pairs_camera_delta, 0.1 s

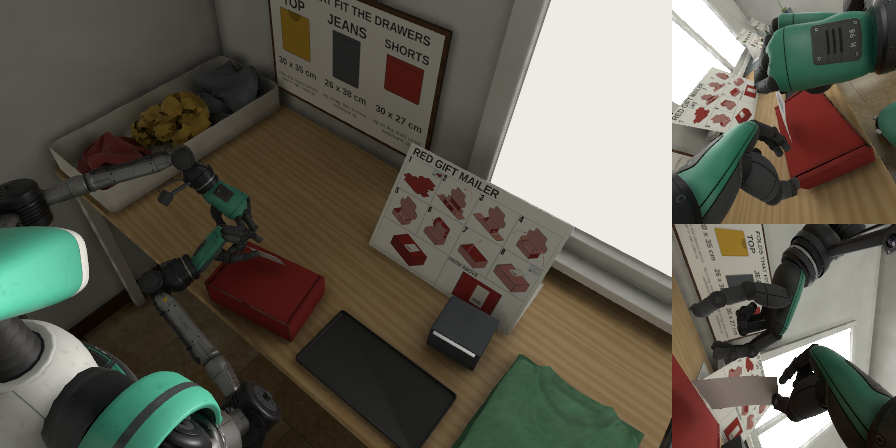R -178 49 1110, 92 13 37, 18 -98 -11, 7, tips 16 31 124, 16 62 126, 6 43 74, -10 40 66, -21 39 60. L -242 22 1214, 3 66 75, -92 -28 29, 40, tips 15 -19 124, 24 -74 125, 6 -74 126, -10 -40 66, -21 -39 60. Base. Camera 1854, 1 -65 -76

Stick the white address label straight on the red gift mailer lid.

R: position x=+7 y=+4 z=+10 rotation rx=+0.0 ry=+1.3 rz=+0.8 thumb thumb_x=-1 thumb_y=+1 thumb_z=+0 index index_x=+0 index_y=+0 index_z=+0 middle middle_x=+0 middle_y=+0 middle_z=+0 ring ring_x=+0 ring_y=+0 ring_z=+0 little little_x=+1 little_y=+0 little_z=-1 | L: position x=+0 y=+0 z=+0 thumb thumb_x=+0 thumb_y=+1 thumb_z=+0 index index_x=+0 index_y=-1 index_z=+0 middle middle_x=+0 middle_y=+0 middle_z=+0 ring ring_x=+0 ring_y=+0 ring_z=+0 little little_x=+0 little_y=+1 little_z=-1
